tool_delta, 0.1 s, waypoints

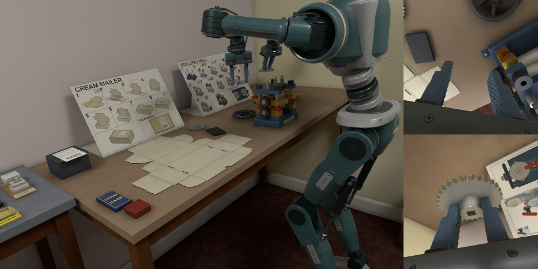R 341 286 1804, -19 91 38, -89 0 -45, 28. L 139 266 1370, 0 100 0, 100 0 4, 46. Base. Camera 471, -4 34 94, 99 10 0

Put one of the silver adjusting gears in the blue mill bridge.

R519518465492500483472 L504469515500500481500 B500500500
